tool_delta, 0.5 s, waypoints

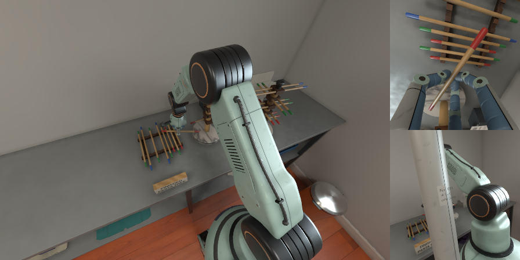R -97 643 533, -10 99 11, -7 -12 99, 5, tips 0 -17 147, 6 4 146, -7 4 146. Base. Head -22 50. Camera 766, 0 77 64, 100 0 0

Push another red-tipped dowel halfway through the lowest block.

R465498489495497459495t500504499i496497497m505498497 B500500500
